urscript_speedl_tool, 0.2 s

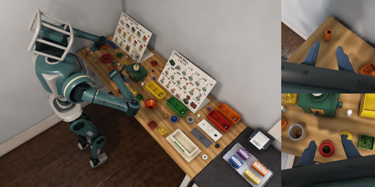R -126 1225 1075, 26 83 50, 88 0 -47, 58. L -453 1281 1483, -64 71 29, 41 0 91, 40. Base. Camera 1371, 0 79 61, 100 0 0

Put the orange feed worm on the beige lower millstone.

speedl(in_tool([0.000, 0.000, 0.000, 0.00, 0.00, 0.00]), a=5) # right
rq_move(120) # right
speedl(in_tool([0.020, 0.006, 0.030, 0.13, -0.01, -0.13]), a=5) # left
rq_move(162) # left
set_base([0.000, 0.000, 0.00])
